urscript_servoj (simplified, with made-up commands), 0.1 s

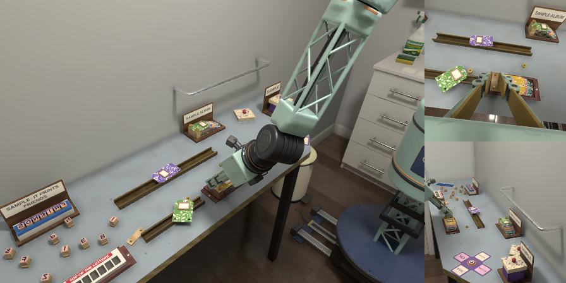R joints 21 55 102 100 -36 -37, 759 -483 59, -1 -62 -78, -100 1 0, 25. Torso joints 158. Camera 1249 4 726, -56 -58 -59, -72 69 1
servoj([0.3578, 0.9607, 1.7858, 1.7509, -0.6354, -0.6500])
rq_move(218)
set_torso([0.158])

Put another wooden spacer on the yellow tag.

servoj([0.3656, 0.9320, 1.7839, 1.7760, -0.6327, -0.6935])
